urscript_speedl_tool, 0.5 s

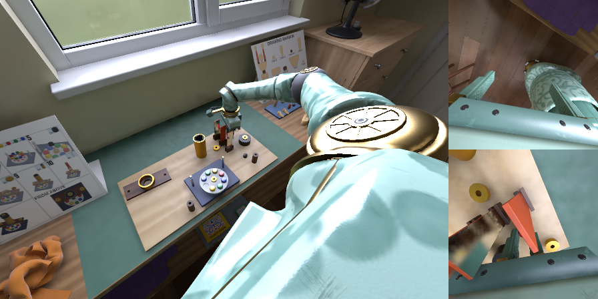R 26 575 581, 0 100 0, -35 0 94, 19. L -308 654 -216, 0 100 0, 61 0 79, 110. Base. Head -52 49. Camera 1326, 0 76 65, 100 0 0

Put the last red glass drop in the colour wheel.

speedl(in_tool([0.000, 0.001, -0.108, 0.00, 0.00, 0.00]), a=5) # right
rq_move(227) # right
speedl(in_tool([0.000, 0.000, 0.000, 0.00, 0.00, 0.00]), a=5) # left
rq_move(0) # left
set_base([0.000, 0.000, 0.000])
set_head([0.00, 0.00])
